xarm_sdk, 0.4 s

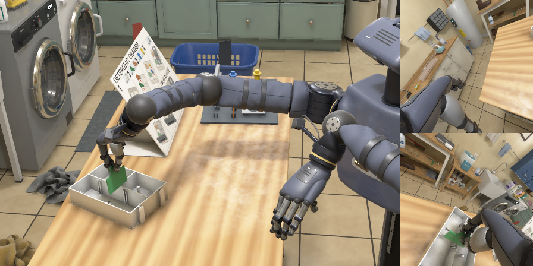R 640 -426 1024, -1 -1 -100, 32 -95 0, 0, tips 15 39 124, 24 52 126, 6 53 125, -10 43 55, -22 42 51. L 466 65 1062, 0 0 -100, -100 0 0, 96, tips 15 12 123, 21 -106 124, 4 -106 125, -13 -107 122, -28 -104 102. Base. Camera 1242 797 1909, -50 -70 -51, -80 61 -4
right.set_servo_cartesian([640.4, -425.5, 1023.5, 179.8, 0.8, 18.5])
right.set_gripper_position(0)
right.move_thumb(15.0, 38.9, 124.0)
right.move_index(23.6, 51.9, 125.9)
right.move_middle(6.2, 53.0, 124.9)
right.move_ring(-10.0, 43.3, 55.4)
right.move_little(-22.0, 42.1, 50.8)
left.set_servo_cartesian([466.4, 65.4, 1061.6, 180.0, 0.0, -90.0])
left.set_gripper_position(850)
left.move_thumb(15.1, 12.0, 123.1)
left.move_index(21.1, -105.7, 124.2)
left.move_middle(4.0, -106.2, 125.3)
left.move_ring(-12.5, -106.9, 121.6)
left.move_little(-28.1, -104.4, 102.2)
base.move(0.0, 0.0, 0.0)

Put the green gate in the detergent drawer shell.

right.set_servo_cartesian([647.5, -423.4, 1008.9, 179.7, 0.3, 18.5])
right.move_thumb(16.3, 50.3, 120.1)
right.move_index(22.4, 46.3, 123.2)
right.move_middle(6.3, 48.1, 122.8)
right.move_ring(-10.2, 43.6, 55.1)
right.move_little(-21.7, 42.1, 50.8)
left.set_servo_cartesian([465.6, 64.6, 1062.0, 180.0, 0.0, -90.0])
base.move(-0.1, 0.0, 0.0)
